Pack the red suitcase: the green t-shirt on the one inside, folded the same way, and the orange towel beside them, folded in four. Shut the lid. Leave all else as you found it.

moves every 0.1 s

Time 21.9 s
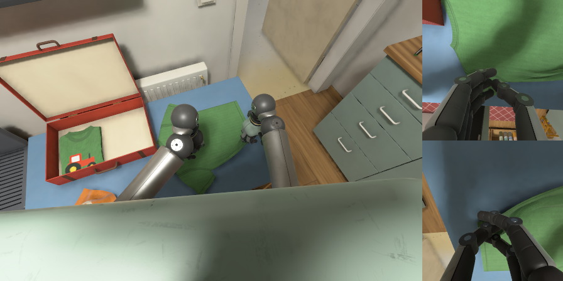C564 R548683340500600500407500464000t500507639i523485638m500521652r477485638e559633251 L487667318500600500593500537000t500506645i523498646m500492648r477497646e440632246 E495564

Lm500504498
hold
hold
hold
Lt500498499
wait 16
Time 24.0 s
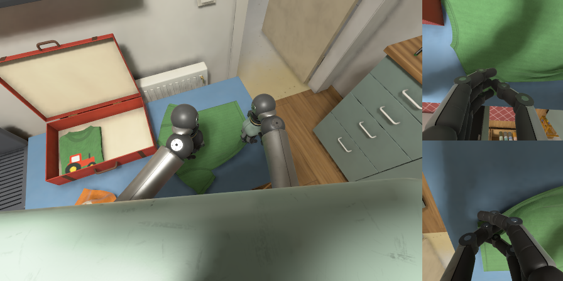C564 R548683340500600500407500464000t500508639i523485638m500521652r477485638e559633251 L487667318500600500593500537000t500506644i523498646m500492648r477497646e440632246 E495564

hold
Lt500499499
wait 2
L501499496500499500500
L503500492500497500500t500504500i500495501m500498499r500495500
L504500490500496501500t500519502i500480503m500484501r500481502
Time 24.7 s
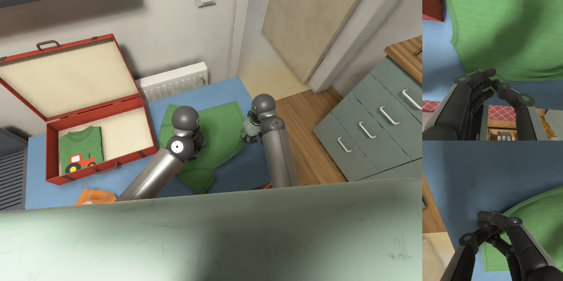C564 R548683340500600500407500464000t500507640i523485638m500521652r477485638e559633251 L488668316500600500592500539000t500508644i523495646m500491647r477495646e439632246 E495564

L504501489500495501500t500527501i500474501m500474500r500475501
L504501489500495500500t500531500i500472500m500472500r500472500
L504502488500495500500t500522499i500479499m500481499r500479499
L505503487500494500500t500512499
L505504486500493500500
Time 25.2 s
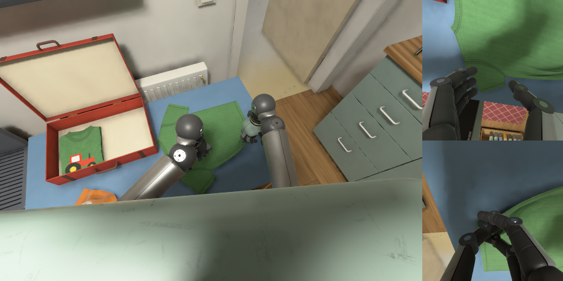C564 R548683340500600500407500464000t500507639i523485638m500520652r477485638e559633251 L491669310500600500587500549060t500539645i523463647m500462647r477463647e437632244 E495564

L505505486499493501500
L505506486499493501500
L505508487500493500500m500501499
L505508487500493500500
L505509486499492501500
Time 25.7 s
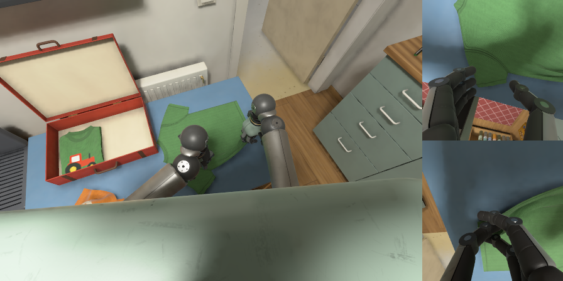C564 R548683340500600500407500464000t500507640i523485638m500521652r477485638e559633251 L493673303499600499580502560060t500540645i523462647m500462646r477462647e435632242 E495564

L505510487500492501500
L505510488500492500500
L504510488500492500500
L504510489500493501500
L504511489499493501500
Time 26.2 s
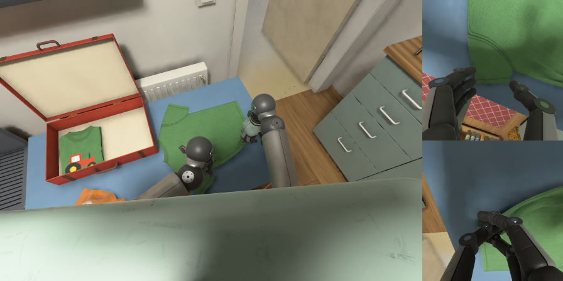C564 R548683340500600500407500464000t500508639i523485638m500521652r477485638e559633251 L496679297497600498570503571060t500540645i523462647m500462646r477462647e434632239 E495564

L504512490499493500500
L504513490500495500500
L504514491501496500500
L503514493500496500500
L502514495500497500500
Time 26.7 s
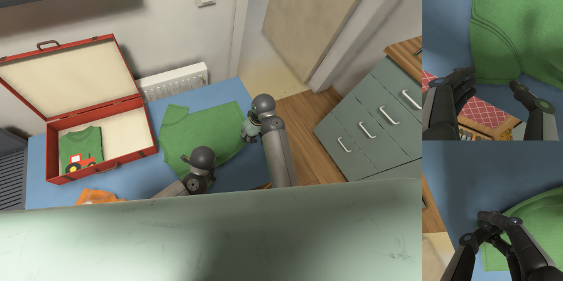C564 R548683340500600500407500464000t500507640i523485638m500520652r477485638e559633251 L498686293498600497564504577060t500540645i523462647m500462646r477462647e435633236 E495564

L501513497500498500500
L500513498
L500511499
L500510499
L500508500
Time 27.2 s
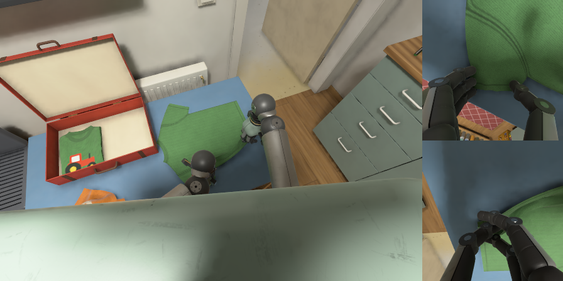C564 R548683340500600500407500464000t500508639i523485638m500521652r477485638e559633251 L498693292498600497562504578060t500540645i523462647m500462646r477462647e439633232 E495564

L500505499
L499502499
R500500500 L499502499500500500500
hold
Lt500501501
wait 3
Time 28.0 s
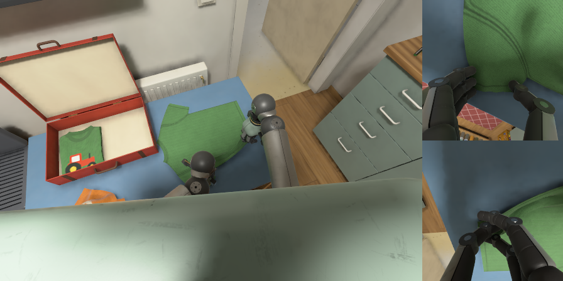C564 R548683340500600500407500464000t500508640i523485638m500521652r477485638e559633252 L498694293499600498562502578059t500539645i523462647m500462646r477462647e439633231 E495564

hold
Lt500502501
Lt500498501i500503500m500502501r500503500
Lt500495501i500505500m500505501r500505500
Lt500495500i500505500m500505500r500505500
Lt500495500i500505500m500505500r500505500
Lt500494500i500505500m500506500r500505500
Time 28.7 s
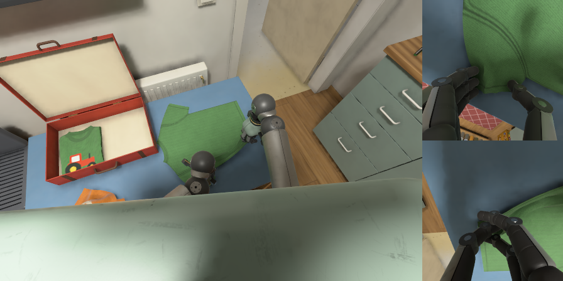C564 R548683340500600500407500464000t500507640i523485638m500520652r477485638e559633251 L498694293499600498562502578051t500536645i523467647m500467647r477467647e439633231 E495564

Li500505500r500506500
Lt500494500i500506500m500505500r500506500
Lt500494500i500506500m500506500r500506500
Li500506500m500506500r500506500
Lt500494500i500506500m500506500r500506500
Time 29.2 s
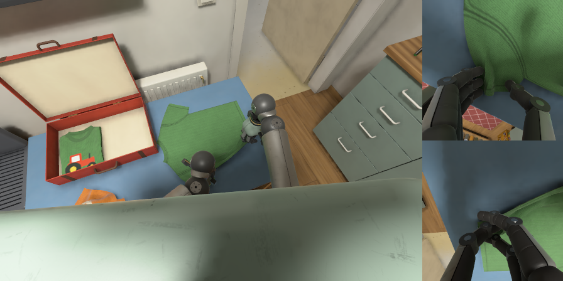C564 R548683340500600500407500464000t500508640i523485638m500521652r477485638e559633251 L498694293499600498562502578038t500532645i523475647m500476647r477476647e439633231 E495564

Lt500494500i500506500m500506500r500506500
Lt500494500i500506500m500506500r500506500
Lt500494500i500506500m500506500r500506500
Lt500494500i500506500m500506500r500506500
Lt500494500i500506500m500506500r500506500
